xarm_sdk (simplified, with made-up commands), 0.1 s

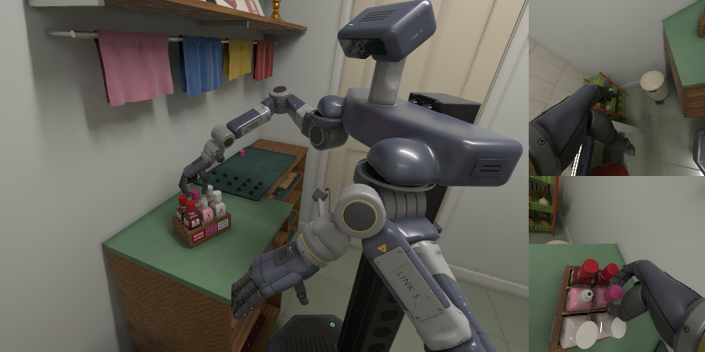R 540 -255 165, -1 0 -100, 97 25 -1, 39, tips 15 20 124, 24 73 125, 7 74 125, -10 40 66, -21 39 59. L 293 294 264, 0 0 -100, -100 0 0, 96, tips 15 12 123, 21 -106 124, 4 -106 125, -13 -107 122, -28 -104 102. Base. Camera 336 617 678, -5 -89 -45, -100 4 4
right.set_servo_cartesian([539.7, -254.8, 165.5, -179.7, 0.1, 104.2])
right.set_gripper_position(342)
right.move_thumb(15.2, 19.9, 124.0)
right.move_index(23.5, 73.4, 125.1)
right.move_middle(6.5, 73.8, 125.4)
right.move_ring(-9.8, 40.3, 66.1)
right.move_little(-21.3, 39.4, 59.4)
left.set_servo_cartesian([293.1, 293.6, 264.2, 179.9, 0.0, -90.0])
left.set_gripper_position(850)
left.move_thumb(15.1, 12.0, 123.1)
left.move_index(21.1, -105.7, 124.2)
left.move_middle(4.0, -106.2, 125.3)
left.move_ring(-12.5, -106.9, 121.5)
left.move_little(-28.1, -104.4, 102.2)
base.move(0.0, 0.0, 0.0)

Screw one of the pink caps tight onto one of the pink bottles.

right.set_servo_cartesian([540.5, -255.6, 165.9, -179.8, 0.1, 119.1])
right.set_gripper_position(344)
right.move_thumb(14.5, 19.6, 124.1)
right.move_index(23.6, 73.5, 125.1)
right.move_middle(6.2, 73.9, 125.5)
right.move_ring(-9.9, 40.1, 65.4)
right.move_little(-21.2, 39.2, 59.2)
left.set_servo_cartesian([293.1, 293.5, 264.2, 180.0, 0.0, -90.0])
base.move(0.1, 0.0, 0.0)
